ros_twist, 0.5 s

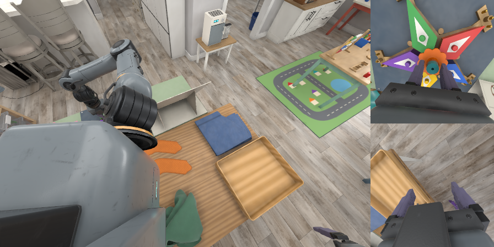R 628 -159 222, 14 2 -99, -2 -100 -2, 94. L -314 512 87, 0 0 -100, 88 48 0, 40. Base. Head 86 63. Camera 165 63 781, 3 45 -89, 100 -7 0

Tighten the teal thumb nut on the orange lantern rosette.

right_twist: {linear: {x: 0.000, y: 0.000, z: 0.000}, angular: {x: 0.00, y: 0.00, z: 0.00}}
right_gripper: {position: 0.094}
left_twist: {linear: {x: 0.000, y: 0.000, z: 0.001}, angular: {x: 0.00, y: 0.00, z: 1.95}}
left_gripper: {position: 0.040}
cmd_vel: {linear: {x: 0.000, y: 0.000}, angular: {z: 0.000}}
head: {pan: 0.00, tilt: 0.00}
